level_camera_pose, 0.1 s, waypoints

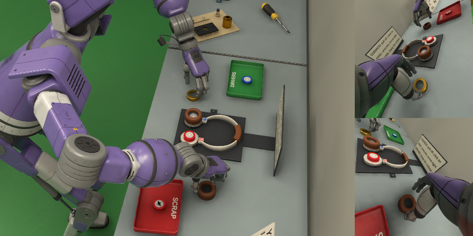R 125 1222 893, -1 100 0, 82 1 58, 70, tips 15 4 124, 23 89 125, 6 89 125, -10 40 66. L 93 1226 1301, 0 100 0, -58 0 81, 54, tips 15 -12 125, 24 -81 126, 6 -81 126, -10 -40 66. Base. Camera 1274, 2 73 68, 100 -3 0
R531805473499600500582501558070t500500500i500500500m500500500r500500500 L523806575500600500442500581054t500500500i500500500m500500500r500500500 B500500500

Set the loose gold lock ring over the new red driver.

R531810473500600500582500558070r500500499 L523811575500600500442500581055m500499500r500500499
